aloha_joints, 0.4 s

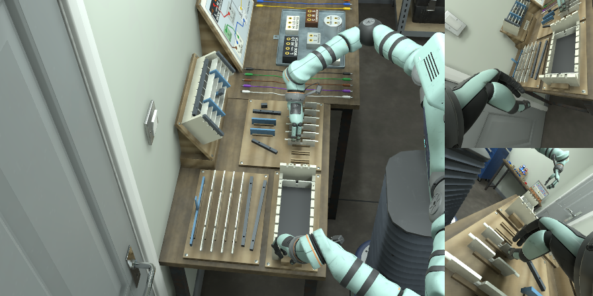R joints 60 71 -57 99 142 -62 -52, 482 -191 45, 0 20 -98, 0 98 20, 14, tips 13 26 104, 18 53 105, 4 52 105. L joints 29 92 -5 111 124 -74 10, 478 347 189, 0 0 -100, -77 64 0, 18, tips 13 -24 105, 18 -54 105, 4 -55 105. Torso joints 183. Base. Camera 462 1104 1523, 13 -63 -76, -99 -14 -6
[0.507, 1.601, -0.085, 1.939, 2.157, -1.299, 0.169, 0.22, 0.013, -0.024, 0.105, 0.018, -0.054, 0.105, 0.004, -0.055, 0.105, 1.044, 1.246, -1.002, 1.734, 2.474, -1.090, -0.908, 0.18, 0.013, 0.026, 0.104, 0.018, 0.053, 0.105, 0.004, 0.052, 0.105, 0.183, 0.000, 0.000, 0.000]

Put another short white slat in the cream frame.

[0.507, 1.601, -0.085, 1.939, 2.157, -1.299, 0.169, 0.22, 0.013, -0.024, 0.105, 0.018, -0.055, 0.106, 0.004, -0.055, 0.106, 1.019, 1.226, -1.004, 1.720, 2.452, -1.071, -0.928, 0.05, 0.013, 0.030, 0.104, 0.018, 0.046, 0.105, 0.004, 0.045, 0.105, 0.183, 0.000, 0.000, 0.000]
